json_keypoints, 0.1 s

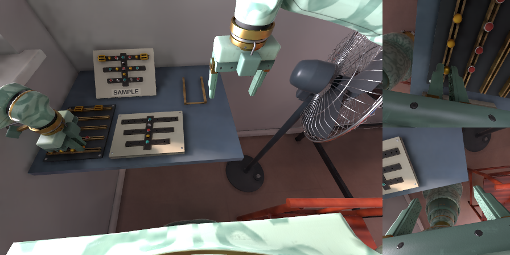R 421 -127 242, 0 0 -100, 0 -100 0, 90. L 413 349 39, 1 -1 -100, 100 0 1, 10. Base. Camera 147 -5 506, 55 -4 -83, -8 -100 0
{"right": {"points": [421.2, -126.9, 362.4, 421.0, -72.2, 242.3, 420.9, -182.1, 242.5]}, "left": {"points": [410.9, 351.1, 159.4, 427.7, 349.4, 39.6, 397.4, 349.4, 39.2]}, "base": [0.0, 0.0, 0.000]}

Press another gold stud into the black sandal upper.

{"right": {"points": [421.4, -127.2, 362.3, 421.1, -72.5, 242.1, 421.1, -182.3, 242.4]}, "left": {"points": [423.6, 317.7, 174.2, 435.1, 316.1, 54.4, 415.1, 316.1, 54.1]}, "base": [0.0, 0.2, 0.000]}
